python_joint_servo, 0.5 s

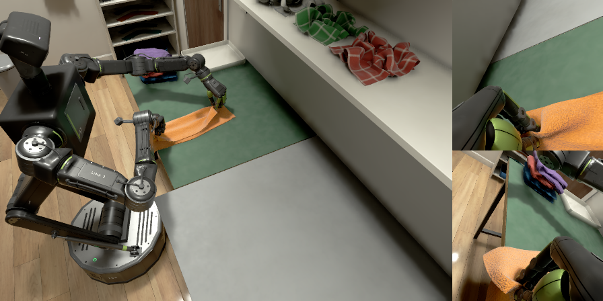R joints 70 21 -83 118 67 -59 11, 316 94 867, 0 5 -100, 8 100 5, 2, tips 16 30 125, 23 46 124, 4 47 126, -12 47 122, -28 49 110. L joints 54 42 -42 78 72 -66 -18, 603 252 860, 4 -4 -100, -78 62 -5, 0, tips 15 -34 125, 24 -48 125, 5 -50 125, -12 -47 122, -28 -49 110. Torso joints 365. Base. Camera 541 -831 1803, 6 65 -76, 100 -10 0
right.servo_j([1.225, 0.364, -1.452, 2.059, 1.163, -1.026, 0.187])
right.gripper.move(0.002)
right.move_thumb(0.016, 0.030, 0.125)
right.move_index(0.023, 0.046, 0.124)
right.move_middle(0.004, 0.047, 0.126)
right.move_ring(-0.012, 0.047, 0.122)
right.move_little(-0.028, 0.049, 0.110)
left.servo_j([0.945, 0.734, -0.736, 1.361, 1.251, -1.146, -0.319])
left.gripper.move(0.000)
left.move_thumb(0.015, -0.034, 0.125)
left.move_index(0.024, -0.048, 0.125)
left.move_middle(0.005, -0.050, 0.125)
left.move_ring(-0.012, -0.047, 0.122)
left.move_little(-0.028, -0.049, 0.110)
torso.move(0.365)
base.move(0.000, 0.000, 0.000)

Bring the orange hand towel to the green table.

right.servo_j([1.214, 0.368, -1.458, 2.057, 1.149, -1.021, 0.191])
right.gripper.move(0.000)
right.move_thumb(0.017, 0.058, 0.114)
right.move_index(0.019, 0.033, 0.118)
right.move_middle(0.005, 0.040, 0.122)
left.servo_j([0.941, 0.730, -0.741, 1.357, 1.241, -1.140, -0.320])
left.move_thumb(0.018, -0.063, 0.113)
left.move_index(0.019, -0.034, 0.119)
left.move_middle(0.005, -0.042, 0.121)
